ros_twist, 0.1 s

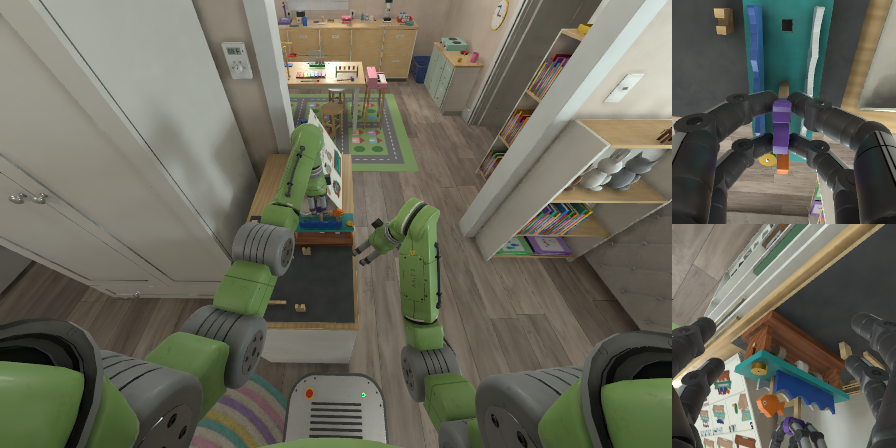R 505 -108 163, 34 24 -91, -71 70 -8, 100, tips 18 -58 147, 18 58 147, -18 58 147, -18 -58 147. L 647 59 179, -3 -8 -100, 100 4 -3, 5, tips 18 9 145, 18 -12 146, -18 -13 145, -18 9 146. Base. Camera 122 -10 754, 62 2 -78, 2 -100 -1

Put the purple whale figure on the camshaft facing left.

right_twist: {linear: {x: 0.000, y: 0.000, z: 0.000}, angular: {x: 0.00, y: 0.00, z: 0.00}}
right_gripper: {position: 0.100}
right_thumb: {thumb_x: 0.000, thumb_y: 0.000, thumb_z: 0.000}
right_index: {index_x: 0.000, index_y: 0.000, index_z: 0.000}
right_middle: {middle_x: 0.000, middle_y: 0.000, middle_z: 0.000}
right_ring: {ring_x: 0.000, ring_y: 0.000, ring_z: 0.000}
left_twist: {linear: {x: 0.000, y: 0.002, z: -0.020}, angular: {x: 0.00, y: 0.00, z: 0.00}}
left_gripper: {position: 0.000}
left_thumb: {thumb_x: 0.000, thumb_y: 0.000, thumb_z: 0.000}
left_index: {index_x: 0.000, index_y: 0.000, index_z: 0.000}
left_middle: {middle_x: 0.000, middle_y: 0.000, middle_z: 0.000}
left_ring: {ring_x: 0.000, ring_y: 0.000, ring_z: 0.000}
cmd_vel: {linear: {x: 0.000, y: 0.000}, angular: {z: 0.00}}
